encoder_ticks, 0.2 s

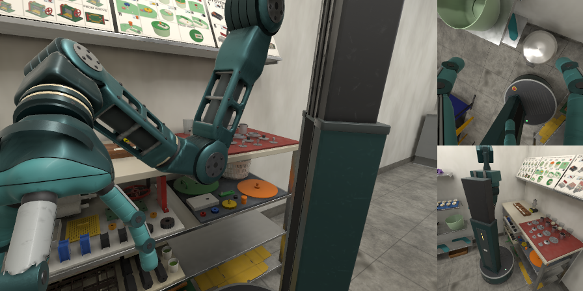R joints -57 19 114 55 -97 137, 189 419 84, -20 28 -94, 56 -76 -34, 148, tips 0 -83 153, 72 42 153, -72 42 153. Torso joints 636. Base. Camera 34 527 266, 21 -94 -26, -97 -22 3
1401,2269,3351,2674,940,3608,148,0,-83,153,72,42,153,-72,42,153,636,0,0,2048

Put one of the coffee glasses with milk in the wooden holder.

1456,2237,3409,2676,926,3630,128,0,-71,153,62,35,153,-62,35,153,636,0,0,2048
